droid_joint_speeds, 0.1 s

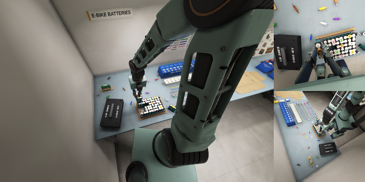R joints -11 19 20 130 -13 32 19, 346 177 175, 2 1 -100, 37 -93 0, 19. Torso joints 447. Base. Camera -10 142 751, 56 6 -83, 10 -99 0

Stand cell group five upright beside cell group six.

[0.08, -0.27, 0.03, 0.52, 0.08, -0.27, -0.07, 0.94, 0.000, 0.000, 0.000, 0.00]
